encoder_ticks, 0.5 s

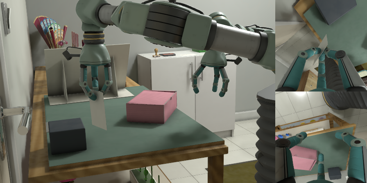R joints 88 19 -74 109 -132 123 123, 444 -17 142, 5 10 -99, -22 97 9, 87, tips 0 -52 147, 45 25 146, -45 26 147. L joints 114 47 -110 63 -116 118 -66, 571 436 205, 0 4 -100, 77 -64 -2, 0, tips 0 9 147, 7 -4 146, -5 -1 143. Torso joints 241. Base. Camera -156 1106 439, 63 -74 -23, -77 -64 -4
3053,2268,1207,3284,542,3450,3452,87,0,-52,147,45,25,146,-45,26,147,3350,2582,794,2765,723,3391,1299,0,0,9,147,7,-4,146,-5,-1,143,241,0,0,2048

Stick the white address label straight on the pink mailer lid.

3053,2268,1207,3283,542,3450,3452,88,0,-53,147,45,25,147,-45,26,147,3350,2582,794,2765,723,3391,1298,0,0,2,143,-2,1,140,-2,-1,143,241,4,-11,2059
